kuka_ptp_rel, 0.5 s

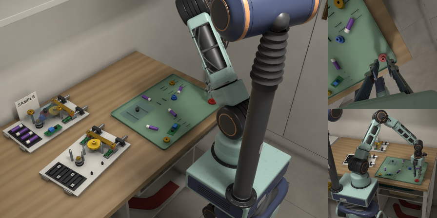R joints 12 43 -45 109 41 46 -62, 346 -341 63, -1 0 -100, -30 -95 0, 26. Torso joints 366. Base. Camera -357 794 1068, 50 -58 -64, -75 -66 0

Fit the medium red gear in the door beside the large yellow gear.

PTP_REL {A1 2.55, A2 2.00, A3 2.84, A4 0.28, A5 2.33, A6 -2.62, A7 -2.31}
